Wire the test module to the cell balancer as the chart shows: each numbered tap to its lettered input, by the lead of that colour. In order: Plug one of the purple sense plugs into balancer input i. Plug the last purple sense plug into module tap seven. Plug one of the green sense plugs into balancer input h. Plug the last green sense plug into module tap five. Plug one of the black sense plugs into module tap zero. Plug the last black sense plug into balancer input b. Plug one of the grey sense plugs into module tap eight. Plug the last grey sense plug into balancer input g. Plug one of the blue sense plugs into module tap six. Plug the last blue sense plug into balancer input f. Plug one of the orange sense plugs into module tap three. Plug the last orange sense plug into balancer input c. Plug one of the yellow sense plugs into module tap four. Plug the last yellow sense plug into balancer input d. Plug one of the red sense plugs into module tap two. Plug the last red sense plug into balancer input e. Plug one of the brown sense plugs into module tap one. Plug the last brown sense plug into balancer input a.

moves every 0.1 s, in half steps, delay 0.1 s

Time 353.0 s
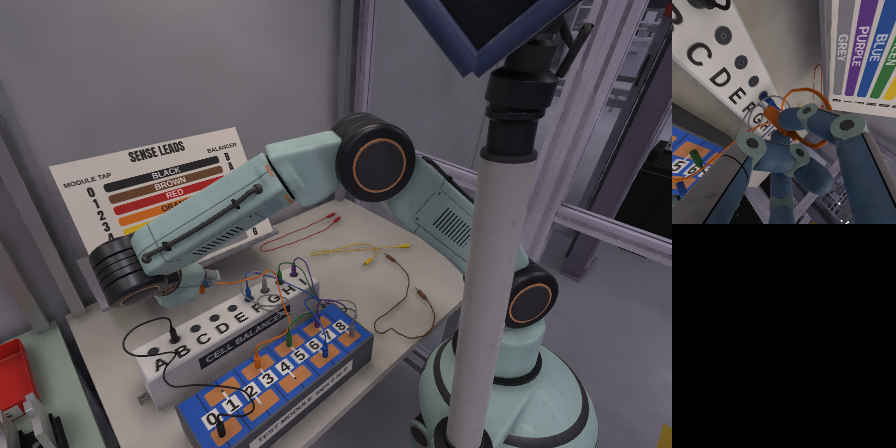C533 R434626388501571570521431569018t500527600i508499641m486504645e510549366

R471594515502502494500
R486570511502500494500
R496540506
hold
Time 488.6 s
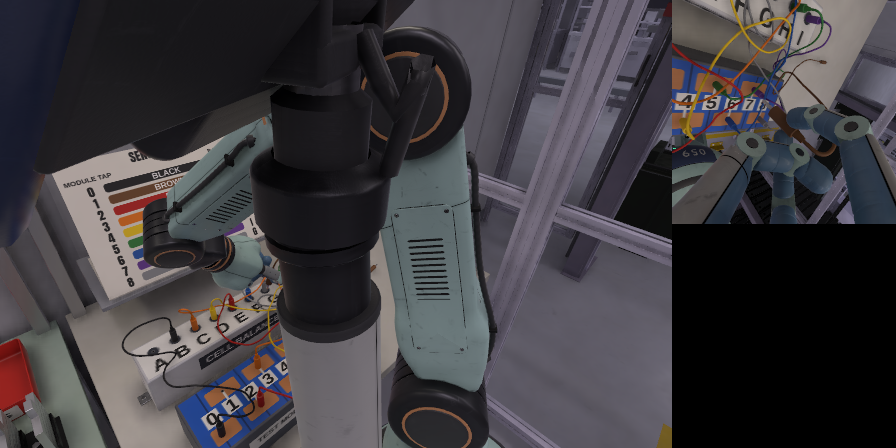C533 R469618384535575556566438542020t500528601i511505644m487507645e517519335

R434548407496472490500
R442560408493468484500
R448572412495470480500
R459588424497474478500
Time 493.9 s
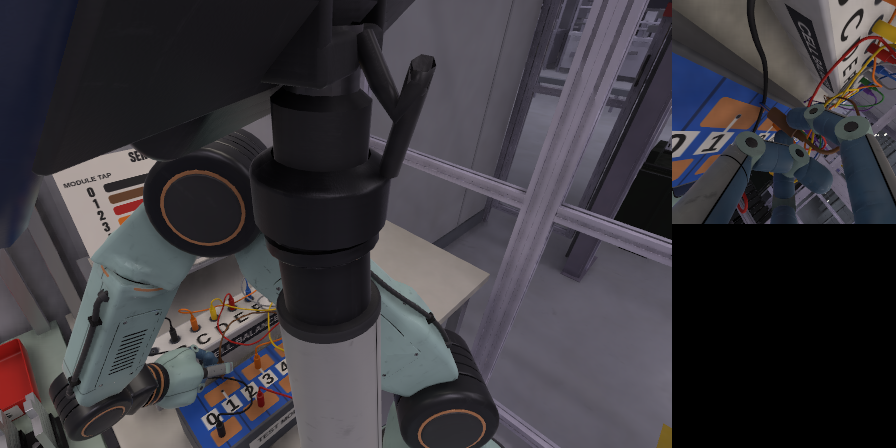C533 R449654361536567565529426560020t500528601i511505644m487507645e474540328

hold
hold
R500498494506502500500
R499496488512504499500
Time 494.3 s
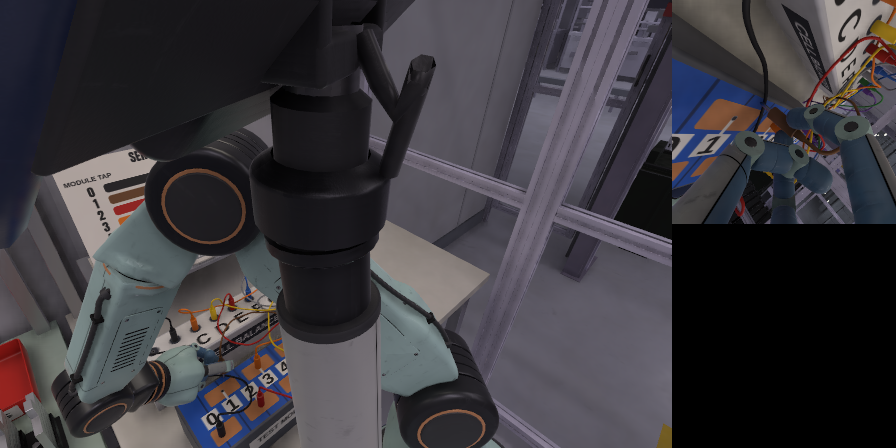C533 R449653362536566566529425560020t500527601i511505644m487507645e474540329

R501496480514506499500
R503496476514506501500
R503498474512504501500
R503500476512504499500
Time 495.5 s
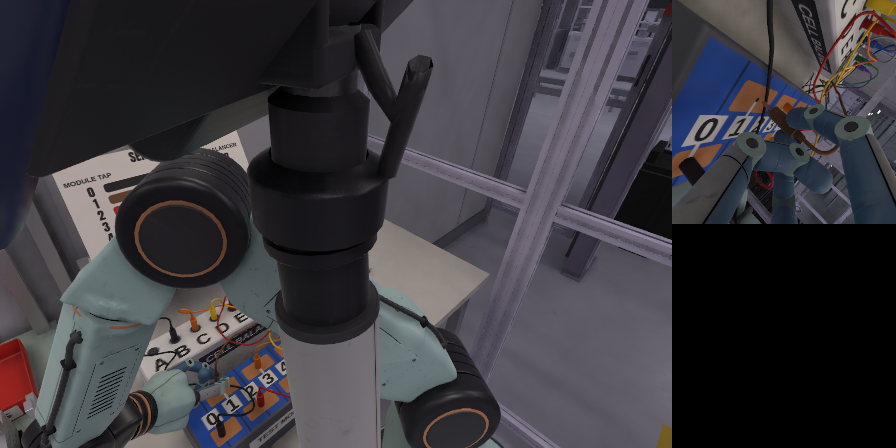C533 R450652353539559571533419549020t500527601i511505644m487507645e471544322

hold
hold
R500500500
hold
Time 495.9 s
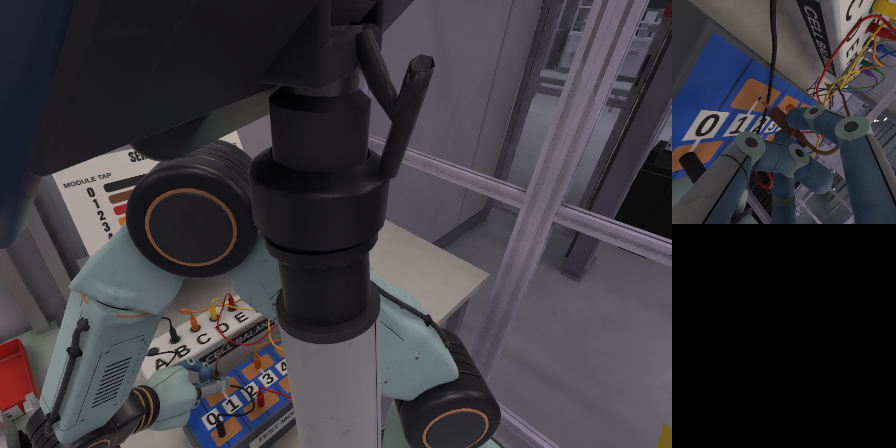C533 R450652353538562569534421552020t500528601i511505644m487507645e473542323

R500502500500500502500
R500506500500502502500
R500510500
R500514500
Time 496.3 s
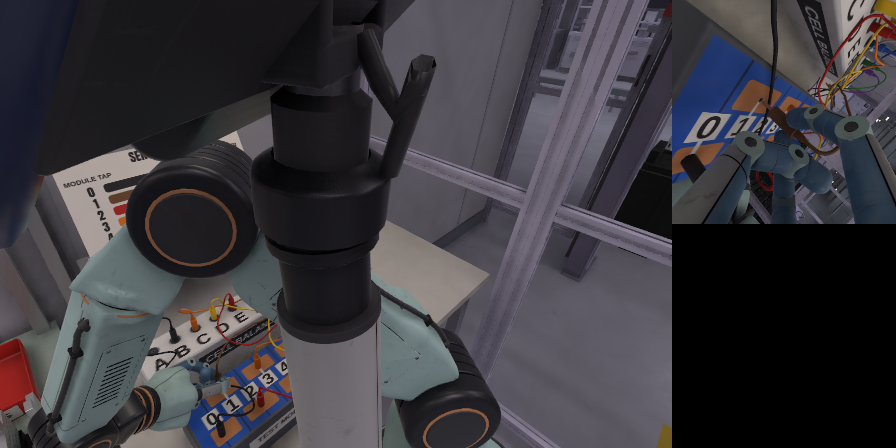C533 R450653353538562569535422552020t500527601i511505644m487507645e472542323

R500516500
R500514500
R500512500
R500510502
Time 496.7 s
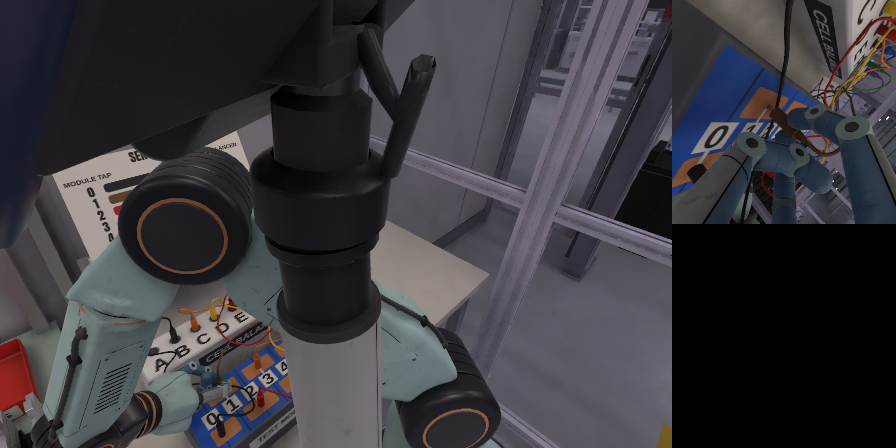C533 R450656353538562569535421551021t500528601i511506644m487508645e470544323

hold
hold
hold
Rt500501501i507504499m495503500
Rt500501502m492504500
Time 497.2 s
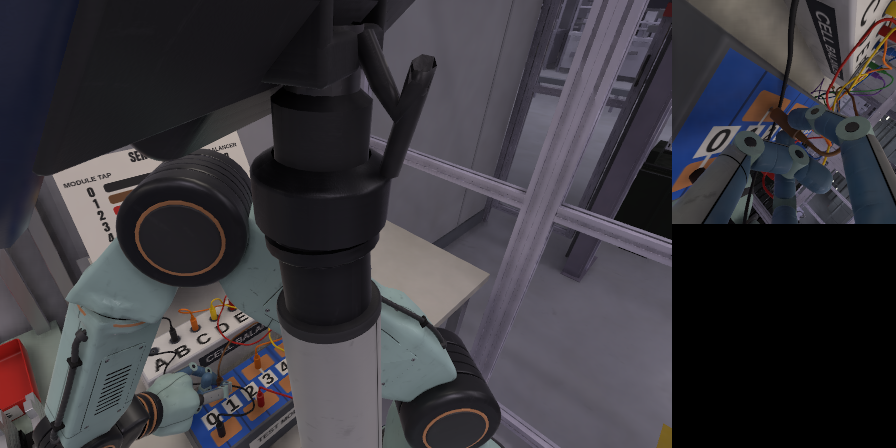C533 R450656353538562569535422551021t500528601i511507644m487509645e470544323

Ri507504499m493504499
Rt500500498i506503501m496502500
Rt500499497i502501502m501499501
Rt500499498i499499503m503498502
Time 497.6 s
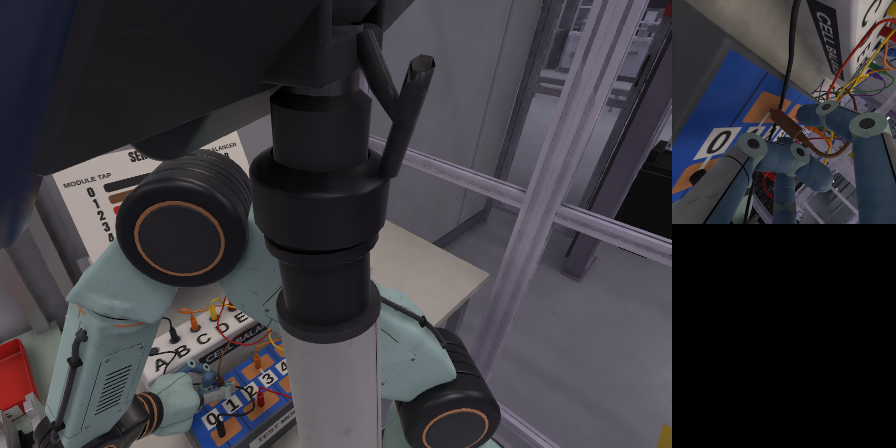C533 R450657353538562569535422552033t500528601i519511644m480512645e470544323

hold
hold
Rt500500501m501499500
hold
Rt500501502m500499500
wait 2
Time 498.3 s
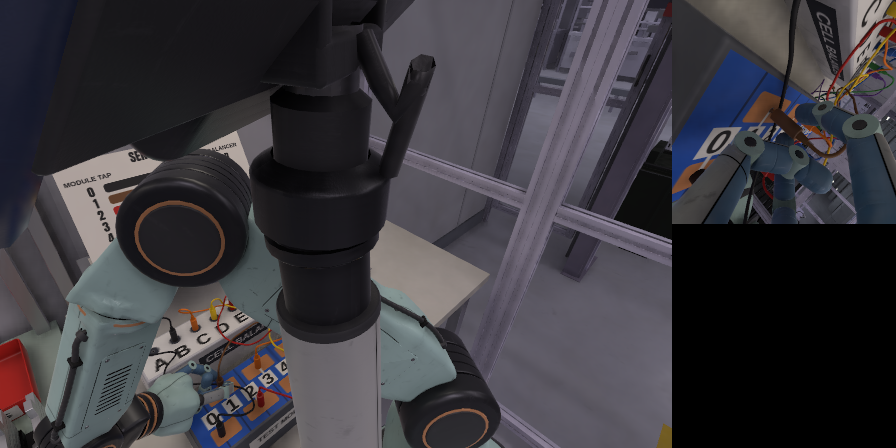C533 R450657353538562569535422552029t500528602i517510646m483510646e470544323

R500492500
R502486500
R504484500
R504484502
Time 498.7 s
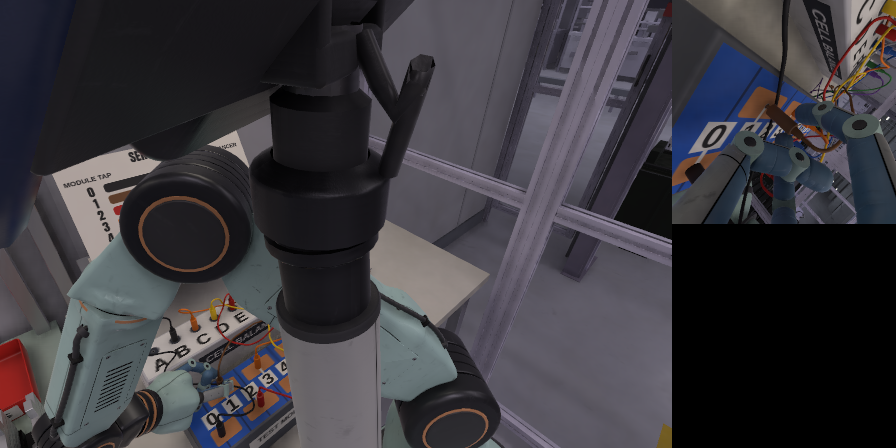C533 R450655353538562569535422552029t500529602i517510646m483510646e471543323

R502490502
hold
hold
Ri493496501m507496501
Ri485491492m515492492
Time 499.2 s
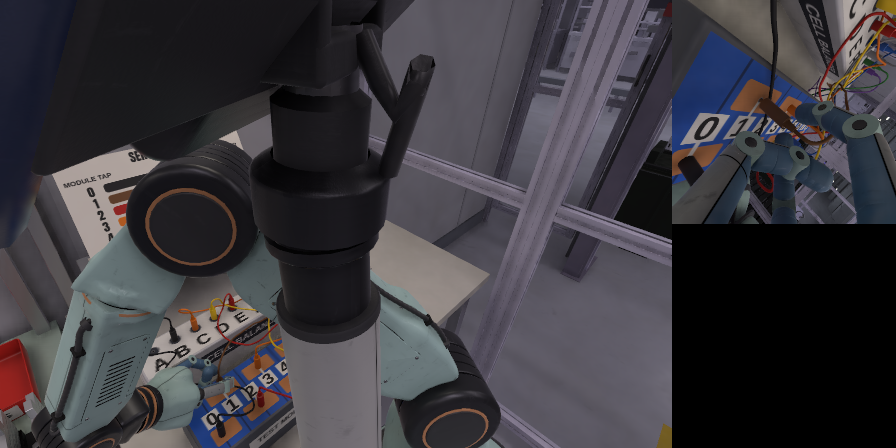C533 R450653354538562569535422552029t500529602i517510646m483510646e472542323

Ri485491492m515492492
Ri486492491m514492491
Ri485493490m514493490
Ri485495490m515494490
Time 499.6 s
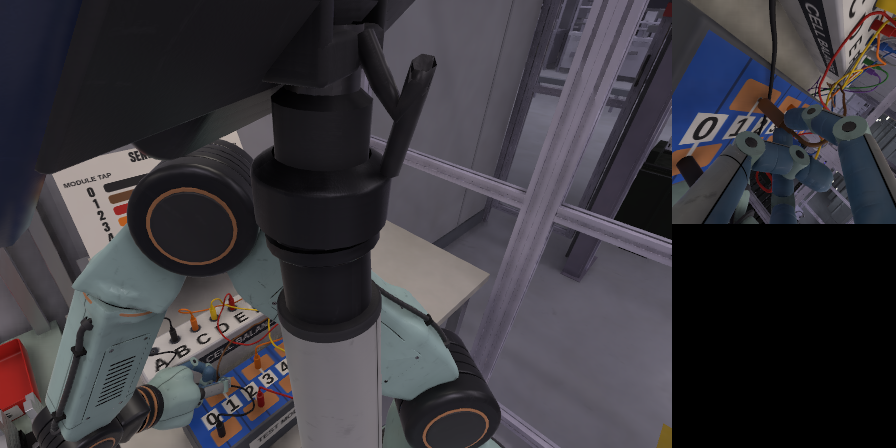C533 R451653354538562569535422551016t500529602i509503644m491504643e472542323

hold
Ri485496491m514496491
Rt500499498
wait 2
R498506498
R500512500
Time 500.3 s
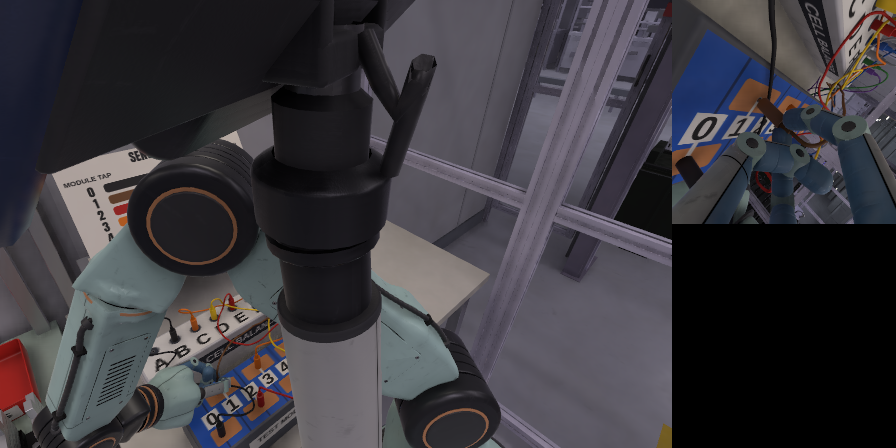C533 R451653354538562569535422551015t500528600i509503643m491503643e472542323

R500518500
R500524502
R500522502
hold
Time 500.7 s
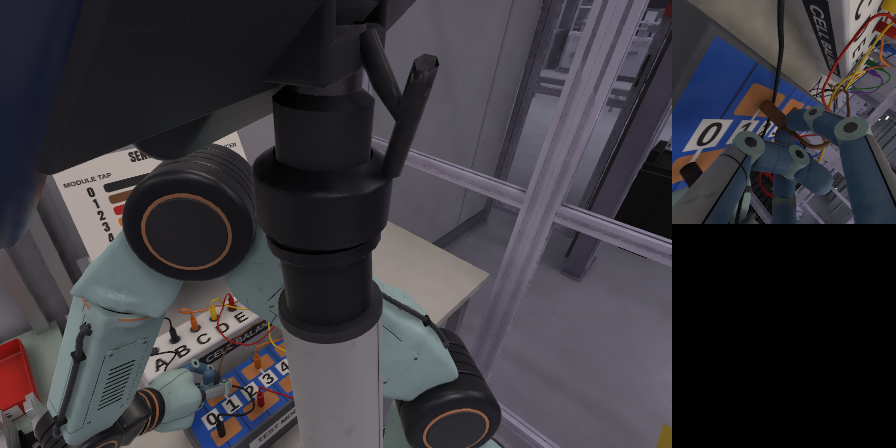C533 R451655354538562569535421551017t500528600i509506643m491506643e471543323

R500502502t500501502
R500492502t500500499
R500492502i485493491
Ri485496492m514496492
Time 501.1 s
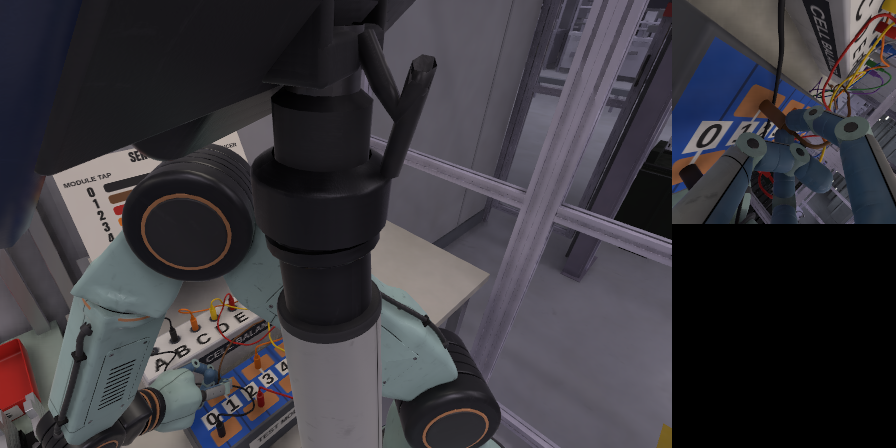C533 R451655354538562569535421551016t500528601i509504643m491504643e471543323

Ri486498492m515498492
hold
Rt500500501i504503499m497503499
Ri507504499m493504499
Rt500501502i507504499m493504499
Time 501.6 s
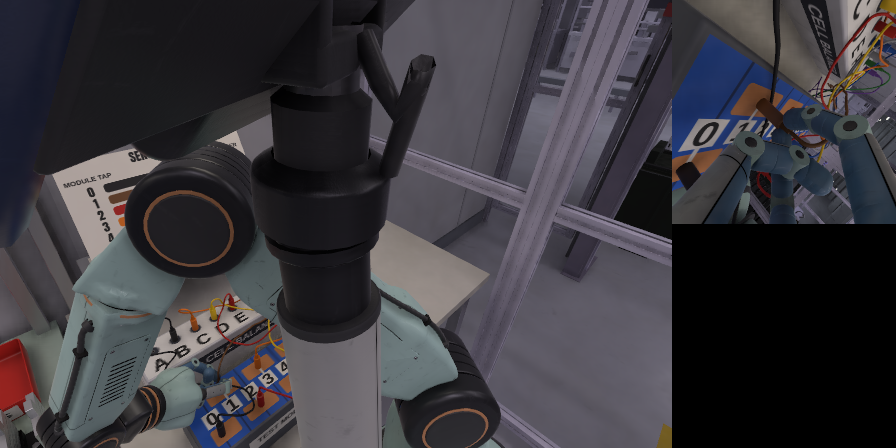C533 R451654354538562569535422552017t500528600i510503642m489504642e472542323

Rt500501502i507504499m493504499
Ri505504503m495504503
Rt500499499i501502504m499502504
Rt500499498i498501503m502500503
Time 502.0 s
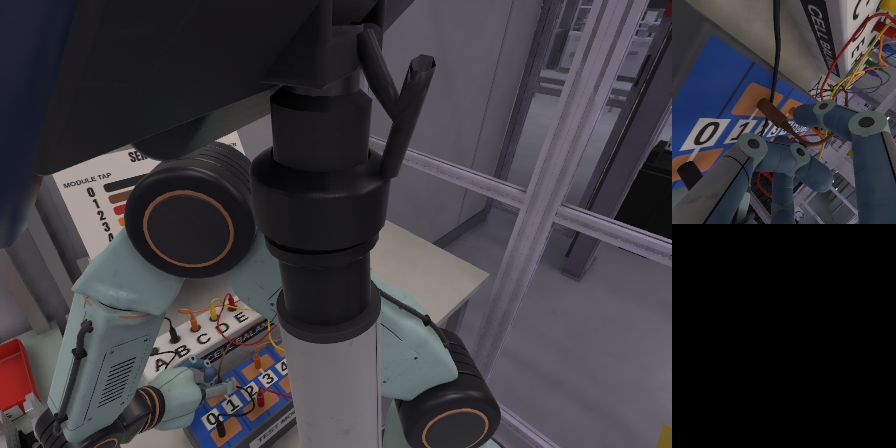C533 R451654354538562569535422552030t500528602i518509643m482509643e472542323

Ri498500502m502500502
Rm501500502
Ri500501502m500501502
Rt500500501
hold
Rt500501502
R500496498500498502500
